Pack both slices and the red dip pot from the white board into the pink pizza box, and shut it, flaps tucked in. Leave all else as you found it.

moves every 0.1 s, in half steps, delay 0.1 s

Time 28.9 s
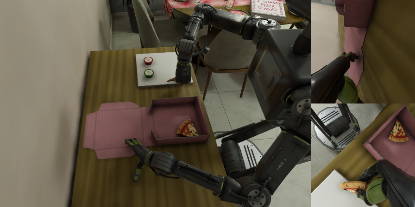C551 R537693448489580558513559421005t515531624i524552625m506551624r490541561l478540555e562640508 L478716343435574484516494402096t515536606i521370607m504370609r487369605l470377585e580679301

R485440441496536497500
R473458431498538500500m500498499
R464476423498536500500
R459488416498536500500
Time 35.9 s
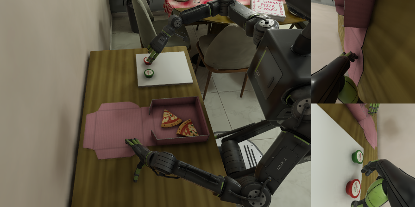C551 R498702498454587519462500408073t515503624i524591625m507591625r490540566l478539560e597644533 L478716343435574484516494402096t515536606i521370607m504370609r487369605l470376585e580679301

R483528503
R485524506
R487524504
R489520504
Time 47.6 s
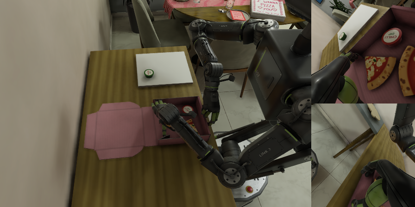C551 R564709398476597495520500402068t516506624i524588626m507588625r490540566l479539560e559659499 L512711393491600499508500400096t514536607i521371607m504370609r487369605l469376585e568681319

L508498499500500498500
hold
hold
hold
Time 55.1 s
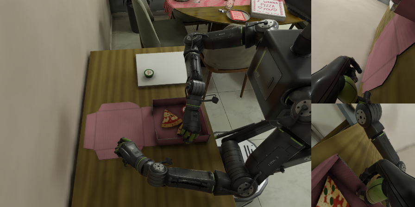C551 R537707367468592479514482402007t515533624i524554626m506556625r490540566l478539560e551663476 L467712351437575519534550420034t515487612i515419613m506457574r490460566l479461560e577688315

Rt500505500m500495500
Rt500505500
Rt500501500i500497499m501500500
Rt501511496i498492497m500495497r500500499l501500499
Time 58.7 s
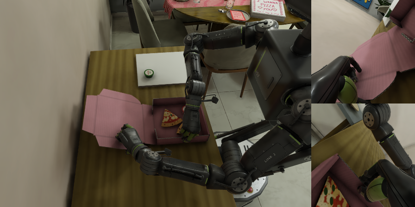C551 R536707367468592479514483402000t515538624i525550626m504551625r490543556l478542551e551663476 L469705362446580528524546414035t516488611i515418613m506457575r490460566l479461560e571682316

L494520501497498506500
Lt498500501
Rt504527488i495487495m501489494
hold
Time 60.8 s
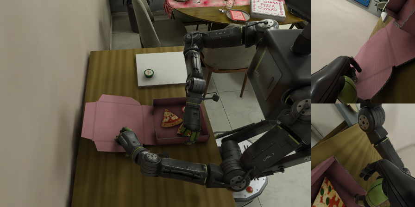C551 R536702367468592479514483402042t515518624i524575625m507575626r490541565l479540559e550659476 L467709362443578526524545414035t515488611i515418613m506457575r490460566l479461560e571684319

R474460575492508499500
R467476594490510500500
R461484603490512500500
R459484601490512500500 Lt500499500
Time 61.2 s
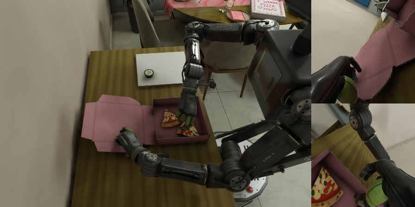C551 R530693384467591476507477403042t515518624i524576625m507575626r490541566l478540559e556654496 L467709362443578526524545414036t515489612i515418613m506457575r490460566l479461560e571684319

R454488598490512500500
R446492595488514500500 Lt500499499
R434498584488514500500
R423502575486514502500
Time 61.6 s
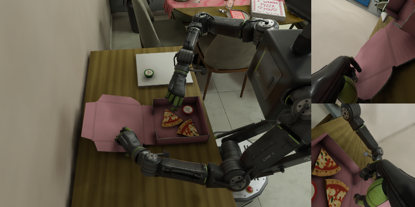C551 R518691405464589471498468405042t515518624i524576625m507575626r490541566l478540559e566653511 L468709362443578526524545414036t515488612i515418613m506457575r490460566l479461560e571684319

R413508561483514503500
R407512552483516503500
R406514545483516505500e499538484
R404516541483514505500 Lt499500500
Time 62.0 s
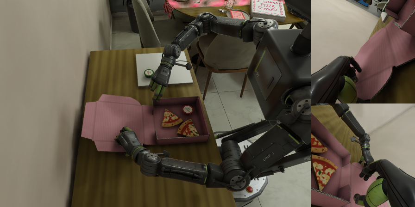C551 R499693417459584465488457410042t515518624i524576625m507575626r490541566l478540559e569659512 L467709362443578526524545414036t515488611i515418613m506457575r490460566l479461560e571684319

R403516539483514505500
R403516539483514505500
R403516539483514505500
R407516538485514506500
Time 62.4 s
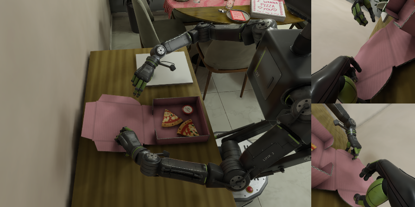C551 R477697426453578458481445419042t515518624i524576625m507575626r490541566l478540559e566671501 L467709362443578525524545414036t515488611i515418613m506457575r490460566l479461560e571684319

R424514532487512506500e473518441
R446510522491510505500 Lt500500501
R472502512495506503500
R493498503
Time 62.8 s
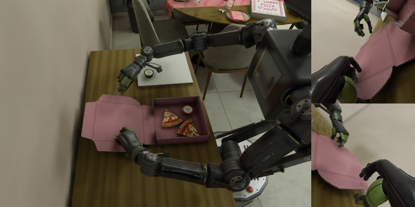C551 R462700431448573455476437426042t515518624i524576625m507575626r490541566l478540559e562673492 L467709362443578525524545414036t515488612i515418613m506457575r490460566l479461560e571684318

hold
hold
Lt501499499
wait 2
R504496499
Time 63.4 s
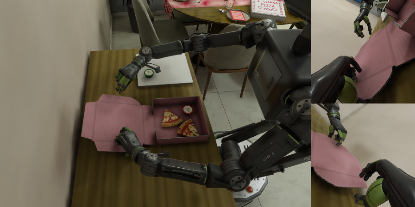C551 R461700431447572456476437426042t515518624i524576625m507575626r490541566l478540559e562673492 L467709362443578526524545414035t515488612i515418613m506457575r490460566l479461560e571684318

hold
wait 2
Rt500499500i500501500 Lt499501500
Rt500493501i499509501m499490495
Rt500482501i496517501m498477480
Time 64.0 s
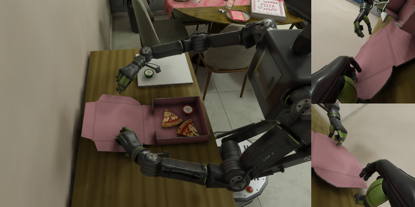C551 R461700431447572456476437426043t515517625i523578626m506573625r490541566l478540559e562673492 L467709362443578526524545414036t515488612i515418613m506457575r490460566l479461560e571684318

Rt500476500i495524500m499471461
Rt500478498i494521497m501479456
Rt500485497i495513497m501492471
hold
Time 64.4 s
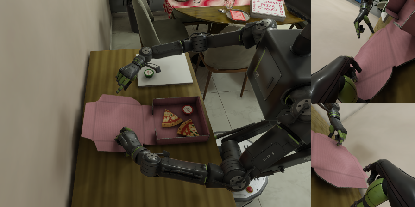C551 R461700431447572456476437426066t515491624i517602625m506544579r490541566l478540559e562673492 L467709362443578526524545414036t515489612i515418613m506457575r490460566l479461560e571684318

Rm500500496
Lt500499500
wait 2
R502502498t500515502i499490502
R502508498t500517499i499489501
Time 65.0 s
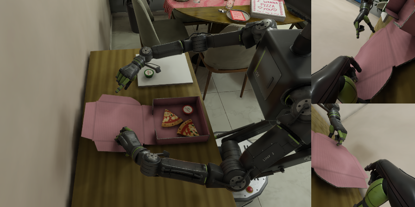C551 R461700431447572456476437426072t515488623i515605624m506544575r490541566l478540559e562673492 L467709362443578526524545414035t515488612i515418613m506457575r490460566l479461560e571684318

R500512498500502500500t500515498i500488501
R501510496t500510492i500489494
R503510496t500505494i500488488 Lt500500501
R502510498t500503495i500494493
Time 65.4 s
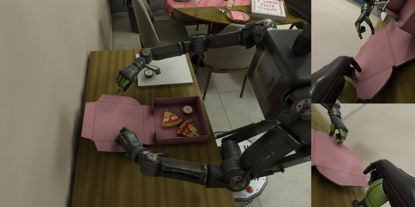C551 R461702431447572456476437426046t515506621i515590625m506544575r490541566l478540559e562675490 L467709362443578526524545414035t515488612i515418613m506457575r490460566l479461560e571684318

R501510496500502500500t500503494i500497493
R501512494t500507497i500497501m500500499r500500499
R499516492t500502496i500499497r500499500
R500518488t500505499i500496499r500500499 Lt500500499
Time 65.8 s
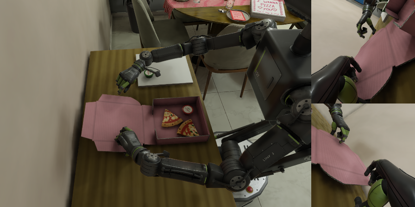C551 R461705430447573456475437426036t515511614i515582615m506544575r490541566l478540559e562676489 L467709362443578526524545414036t515488613i515418613m506457575r490460566l479461560e571684318

R500514478t500498499i500501498r500500501
R501510472t500498499i500501498
R504504464i500502499
R506500461
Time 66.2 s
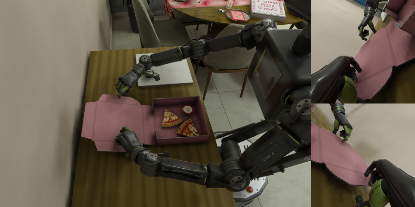C551 R460709425447572456475437426035t515512612i515581613m506544574r490540566l478540559e561678484 L467709362443578525524545414036t515488612i515418613m506457575r490460566l479461560e571684318

R507496459
R506496464
R504496478
R503496492
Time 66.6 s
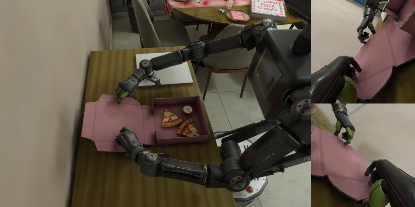C551 R461709417447573456475437426036t515512612i515582613m506544574r490540566l478540559e561679481 L467709362443578526524545414036t515488612i515418613m506457575r490460566l479461560e571684318

hold
hold
R504500499508498501500t500501500 L502500502494500501500
R505500497518494503500e487476504 L501502504488500500500
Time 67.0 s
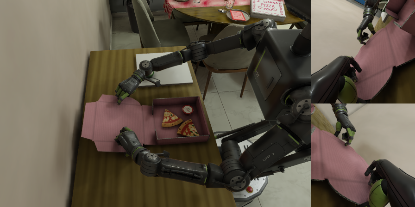C551 R461709416447573458475439425036t515511612i515582613m506544574r490540566l478540559e560678481 L467710362443579524524544413036t515488612i515418613m506457575r490460566l479461560e571684318

R505500495526490504500 L501506506482500499500
R507502495530488505500 L499510508476500498500t500499500
R507504495534488503500 L498510510472500498500
R507502495534488503500 L500508510472500499500
